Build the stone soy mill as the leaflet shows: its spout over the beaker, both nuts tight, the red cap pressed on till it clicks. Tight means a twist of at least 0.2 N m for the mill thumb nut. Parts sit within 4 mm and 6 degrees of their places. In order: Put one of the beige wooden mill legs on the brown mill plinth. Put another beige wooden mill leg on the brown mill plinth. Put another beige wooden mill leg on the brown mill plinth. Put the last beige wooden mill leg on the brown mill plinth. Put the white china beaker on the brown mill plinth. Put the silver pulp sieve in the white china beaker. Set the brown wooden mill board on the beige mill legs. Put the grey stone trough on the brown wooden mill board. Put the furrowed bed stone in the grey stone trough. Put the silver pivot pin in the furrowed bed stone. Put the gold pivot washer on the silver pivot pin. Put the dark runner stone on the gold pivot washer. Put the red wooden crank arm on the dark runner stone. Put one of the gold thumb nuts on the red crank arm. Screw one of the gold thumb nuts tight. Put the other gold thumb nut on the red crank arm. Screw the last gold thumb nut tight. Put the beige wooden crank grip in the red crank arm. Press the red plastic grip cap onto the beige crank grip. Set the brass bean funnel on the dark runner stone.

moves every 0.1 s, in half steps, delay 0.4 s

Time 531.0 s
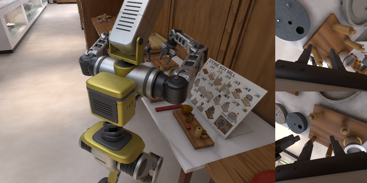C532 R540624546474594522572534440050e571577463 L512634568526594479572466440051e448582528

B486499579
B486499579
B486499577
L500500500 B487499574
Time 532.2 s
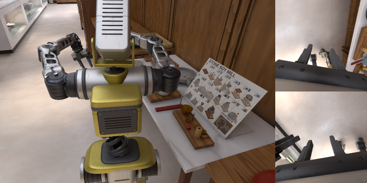C532 R444624538466594501594534497050e519577493 L409634539534594499594466497051e382582468

R502500501
L502502501 B505500501
B513500501
B521500502
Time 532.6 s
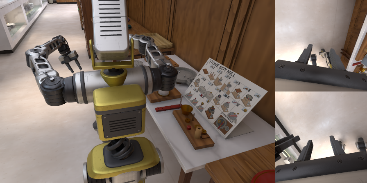C532 R429624531466594497594534507050e509577494 L394634528534594503594466507051e376582454

B529500503
B536500504
R500502500 B543500505
B549500505
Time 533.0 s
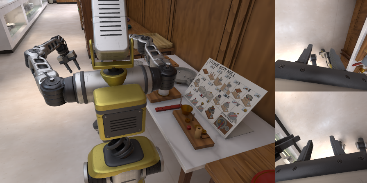C532 R428624533466594497594534508050e508577497 L393634529534594503594466508051e375582456

B555500506
B560500506
B563501507
B566501507
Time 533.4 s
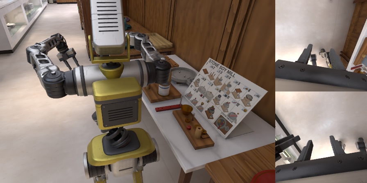C532 R422624547466594497593534509050e503577512 L387634543534594504594466509051e370582469

B568500507
B569500507
B569501507
B568501507
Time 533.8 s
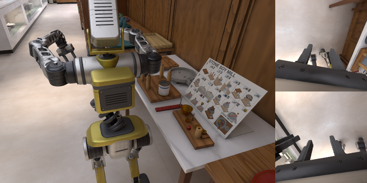C532 R412624571466594496593534511050e493577537 L377634567534594504593466511051e362582492

B566500507
B563500507
B560500507
B555501506
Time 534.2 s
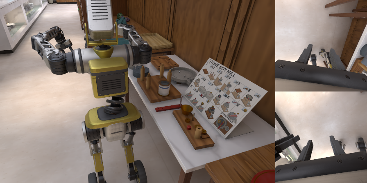C532 R400624599466594495593534513050e482577567 L365634594533594505593466513051e351582519

B549500505
B543500504
B536500504
B529500503
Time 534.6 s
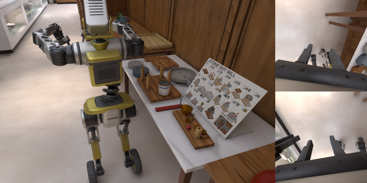C532 R388624625466594494593534515050e471577594 L353634619533594506593466515051e341582544

B521500502
B513500501
hold
hold
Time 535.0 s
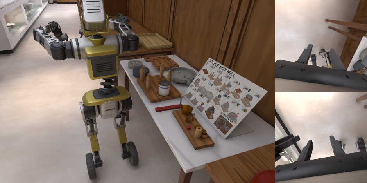C532 R380624642466594494592534516050e463577613 L345635636533594506593466517051e334582561

hold
hold
hold
hold
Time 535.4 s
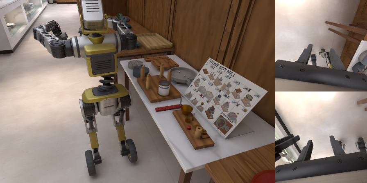C532 R377624648466594494592534517050e460577619 L342635642533594506593466517051e331582566

hold
B500500496
B501500490
B502500483
B503500475
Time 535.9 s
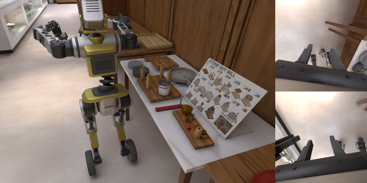C532 R377624648466594494592534517050e460577619 L343634641533594506593466517051e332582566

L502500501 B503500468
R502500501 B504500462
B504500456
B505500449
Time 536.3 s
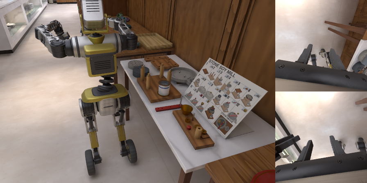C532 R382624650466594495593534513050e463577619 L347634645534594505593466513051e333582569

B506499444
R502500499 L502500501 B506499439
B506500434
B507500430
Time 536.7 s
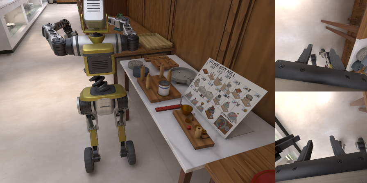C532 R399624658466594499594534502050e474577617 L363634657534594501594466502051e339582583

B508500426
B508499423
B508499421
B508499420
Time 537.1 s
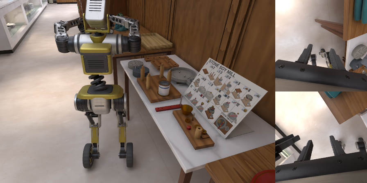C532 R426624666466594506592534483050e491577611 L391634672533594494593466483051e352582603

B508500418
B508500417
R502500499 B508499418
B509499419
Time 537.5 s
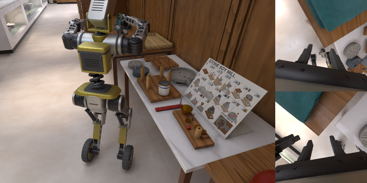C532 R456624668468594513587534465050e511577599 L423634681531594487587466465051e374582624

B508499420
B508500422
B508500425
R498500501 B507500428
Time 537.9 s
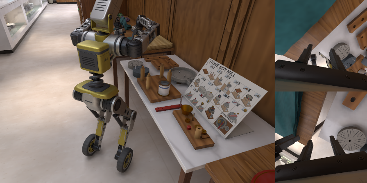C532 R497624661473594521573534441050e528577582 L469634683527594479574466441051e401582640

B507499432
B506499436
B506500441
B505500446
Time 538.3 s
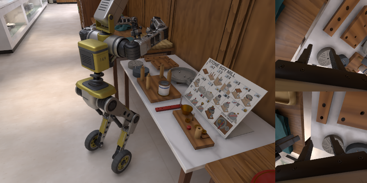C532 R528624647479594527557534426050e539577562 L506634675521594473558466426051e431582649

B505500452
B504500458
R499500502 L498500501 B504500465
B503500472
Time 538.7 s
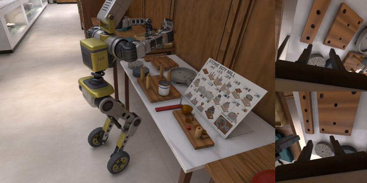C532 R550624630484594531542535416050e545577544 L534634661515594470542466416051e456582651

L499500502 B502500479
B501500485
L499500502 B501500492
R499500502
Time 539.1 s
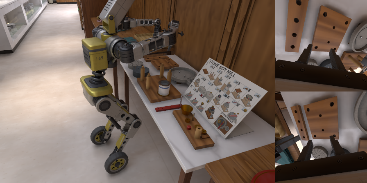C532 R562624617488594532532535412050e547577531 L550634650512594468532466411051e472582649

hold
R500500500
hold
hold
